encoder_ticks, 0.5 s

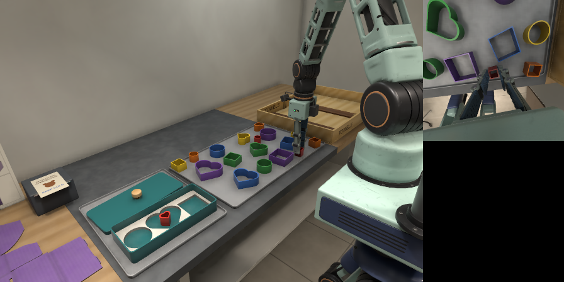R joints 33 30 1 125 -1 26 -39, 357 -210 41, -1 0 -100, 12 -99 -1, 27. Torso joints 400. Base. Camera -110 632 535, 67 -60 -44, -68 -73 -6
2429,2384,2058,3466,2037,2347,1608,27,400,0,0,2048

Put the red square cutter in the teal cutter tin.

2429,2387,2058,3466,2037,2345,1608,13,400,0,0,2048
